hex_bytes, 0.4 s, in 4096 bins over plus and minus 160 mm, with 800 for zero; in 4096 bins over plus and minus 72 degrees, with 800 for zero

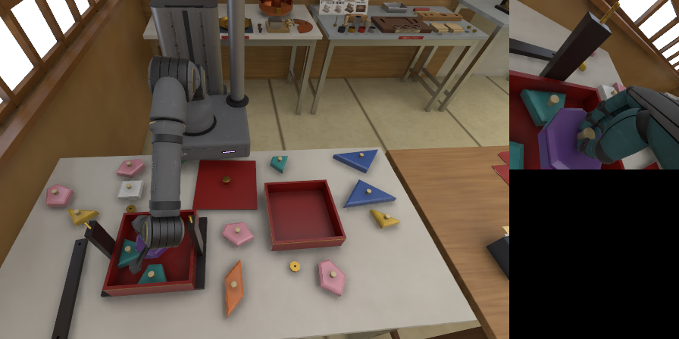R -253 641 289, -4 100 3, -74 -5 67, 7, tips 12 28 104, 21 47 106, 5 47 106. Base. Camera 754, 3 77 64, 100 -4 0

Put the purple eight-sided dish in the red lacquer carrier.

7FC7F0925800800800FFF80F8077FD7F47F37F7800800800800800800
